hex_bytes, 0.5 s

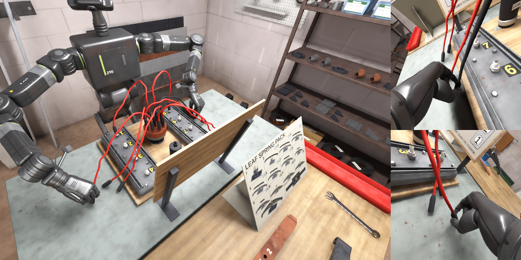R -378 716 362, 2 99 10, 97 0 -23, 2, tips 14 35 123, 16 59 124, 7 44 63, -10 42 57, -22 41 51. L 21 714 892, -15 98 -13, -71 -2 70, 1, tips 15 -36 123, 16 -60 124, 7 -43 65, -10 -41 58, -21 -40 52. Base. Camera 764, 3 68 73, 100 -5 0

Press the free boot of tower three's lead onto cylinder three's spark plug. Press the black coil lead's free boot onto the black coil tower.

7CE7F9773800800800FFF8008008008008008008018107FE8058157F68008008007CE804774800800800FFF8008008008008008008017ED7DE7FB7E77E37F87EC7E9800800800
